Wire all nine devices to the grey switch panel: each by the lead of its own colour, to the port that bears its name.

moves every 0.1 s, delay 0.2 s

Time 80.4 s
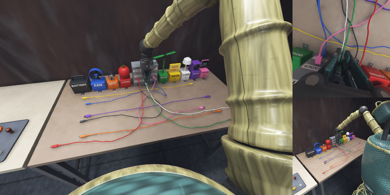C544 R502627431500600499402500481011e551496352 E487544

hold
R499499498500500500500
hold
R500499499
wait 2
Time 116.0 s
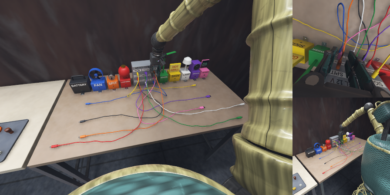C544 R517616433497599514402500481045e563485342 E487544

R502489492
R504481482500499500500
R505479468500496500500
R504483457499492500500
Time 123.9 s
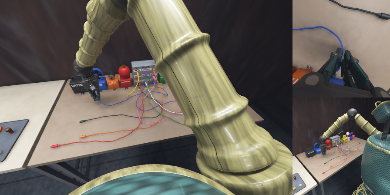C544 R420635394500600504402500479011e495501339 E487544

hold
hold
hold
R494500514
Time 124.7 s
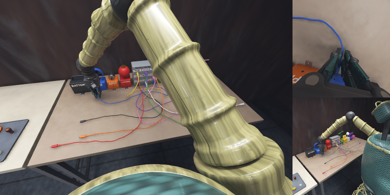C544 R417639405500600504402501480011e494510345 E487544

R498499510
R498500508503500501500
R498500508505500501500
R498499509506500501500
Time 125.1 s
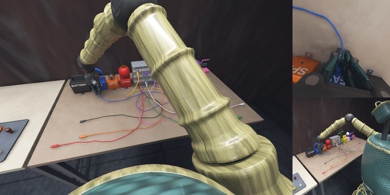C544 R415639412500600504402500481011e493515348 E487544

R497499512505500501500
hold
hold
R499499503
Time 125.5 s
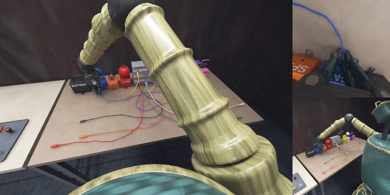C544 R415639414499600508402501481011e491514347 E487544

R500499499
R501499498
hold
hold
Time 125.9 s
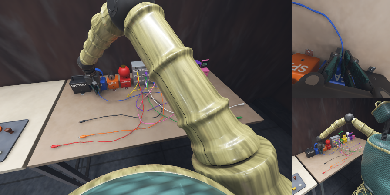C545 R415639414499600509402501481011e491513346 E487544

R500499500500500500500
hold
hold
hold
R500499499500500500535
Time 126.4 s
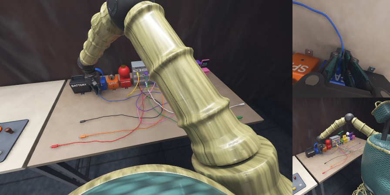C544 R415639414499600510402500481011e491513346 E487544

R500499499501500500500e503499501
R500499499e505499502
hold
R501497497
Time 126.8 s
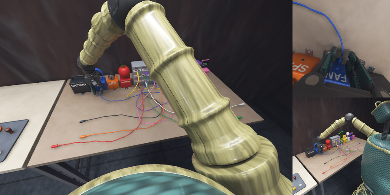C544 R415639414499599511402501481046e492513346 E487544

R502489492500498500500e510491500
R502482487500495500500
R504484484499489500500
R503489482499484500500
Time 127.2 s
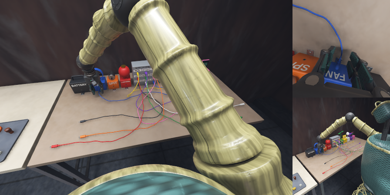C544 R416636412498599511402501479046e494511346 E487544

R503492481499481500500
R504493481499481500500
R503494480499482500500
R503496480499482499500
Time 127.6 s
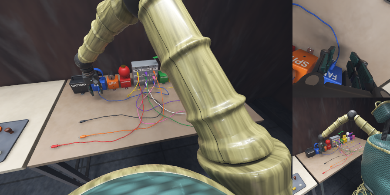C545 R417631403496599509411500455046e501505345 E487544

R502498479499481499500e514497505
R501498479499481499500
R500499479499482499500
R499499479499482499500
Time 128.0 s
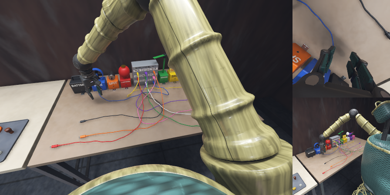C544 R418630395495600507427501432046e507502346 E487544

R499500479499482499500
R499501479499481500500
R498501480499482500500
R497501480499482499500
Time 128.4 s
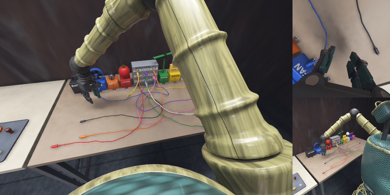C544 R418630385494600504448501414046e510501347 E487544

R497502480499482499500e501500500
R497502479500481499500
R497502479500481499500
R497502479499482499500
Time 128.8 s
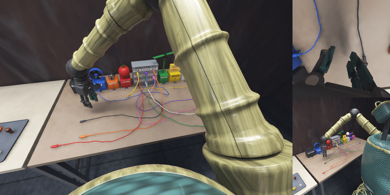C545 R416630377494600502474500403046e512501348 E487544

R497502479499482499500
R497502480500482499500
R496502479500481500500e501505505
R496503480500482500500e501506505
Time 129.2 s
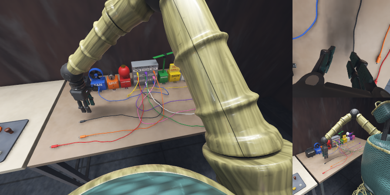C545 R415631367496600500502500400046e512502348 E487544

R496503479500485499500e498504502
R497503481500489499500
R498501489500494500500
hold
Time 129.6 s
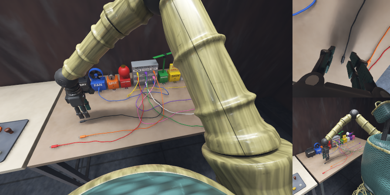C545 R413632358497600500527500404046e512504349 E487544

hold
R500500500
R500504499500500500478
R500513499
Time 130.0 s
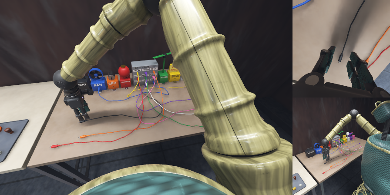C545 R413633357497600499530501405046e511504349 E487544

R500521498500499500500
R500523498
R500519499
R501515500
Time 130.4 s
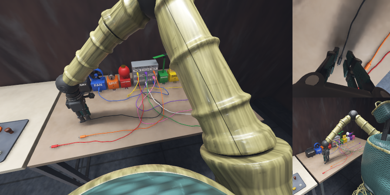C545 R413639356497600499531500405024e509506350 E487544

R501510500
hold
hold
R500502499500500500476
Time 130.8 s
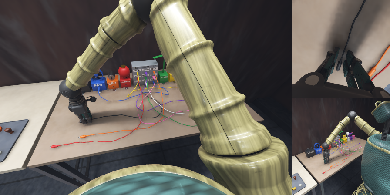C544 R413644357497600499531500405024e506509351 E487544

hold
R500501500
hold
R499498501500502500500
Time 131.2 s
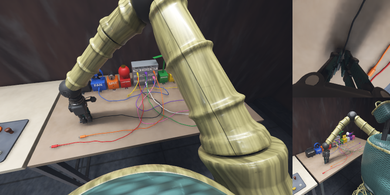C544 R413645356497600499531500405011e506509351 E487544

R499490501500507500500
R498484502500512500500e503489493
R497483503500515500500e501489492
R495485505500517500500e497489490
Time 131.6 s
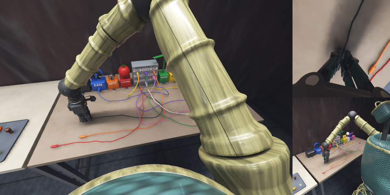C545 R413642357497600500524500403011e506508350 E487544

R494486507500518500500e495489490
R493488508500518500500e494491490
R492489508500518500500e493493490
R492491509500518500500e492495491
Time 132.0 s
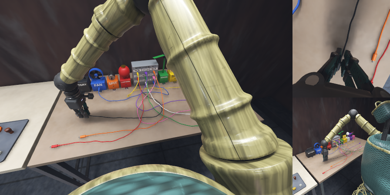C544 R411636359497600500498500400011e505503346 E487544

R491492510500518500500e491495491
R490493511501518500500e489497491
R490495511501518500500e488498492
R490497511500518501500e488499492
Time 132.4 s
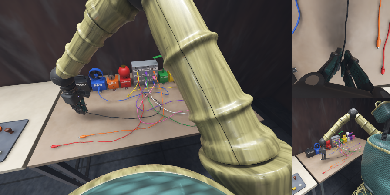C544 R407632363497600501471500404011e502500342 E487544

R489497511500518501500e487500492
R489498511500518500500e486502492
R489498511500518500500e486503493
R489499511501518500500e488504495
